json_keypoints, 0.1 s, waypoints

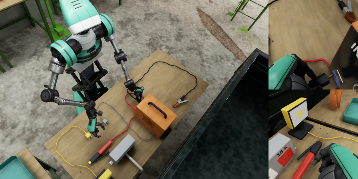R 543 -390 997, 54 26 -80, 18 -97 -19, 27, tips 14 17 125, 15 76 125, 7 44 74, -10 40 66, -22 39 59. L 571 30 919, 41 -33 -85, 0 -93 36, 7, tips 20 -32 124, 15 -63 125, 7 -45 63, -10 -43 56, -22 -42 51. Base. Camera 887 -654 2281, -26 46 -85, 78 61 10
{"right": {"points": [478.6, -420.6, 1093.3, 538.8, -367.1, 1001.2, 547.3, -412.8, 992.4], "thumb": [14.4, 17.3, 124.5], "index": [14.8, 75.7, 125.2], "middle": [6.6, 43.6, 74.4], "ring": [-10.2, 39.9, 66.2], "little": [-21.6, 39.4, 59.4]}, "left": {"points": [521.5, 69.9, 1020.3, 571.3, 17.6, 923.5, 571.2, 43.0, 913.5], "thumb": [19.6, -31.6, 124.1], "index": [15.2, -62.9, 125.3], "middle": [6.7, -44.9, 62.9], "ring": [-9.9, -43.2, 55.7], "little": [-21.7, -41.9, 50.6]}, "base": [0.0, 0.0, 0.000]}

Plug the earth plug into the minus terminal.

{"right": {"points": [478.3, -420.2, 1093.8, 538.4, -366.7, 1001.7, 547.0, -412.5, 993.0], "thumb": [13.7, 17.6, 123.5], "index": [14.9, 76.4, 125.5], "middle": [6.6, 43.7, 73.7], "ring": [-10.3, 39.9, 66.2], "little": [-21.2, 39.7, 58.4]}, "left": {"points": [520.1, 61.9, 1021.9, 570.7, 12.6, 924.4, 570.7, 31.2, 917.0], "thumb": [20.8, -65.5, 108.1], "index": [22.4, -29.4, 108.2], "middle": [6.7, -45.0, 63.0], "ring": [-10.3, -42.8, 55.7], "little": [-21.4, -41.9, 50.5]}, "base": [0.8, 0.1, 0.000]}
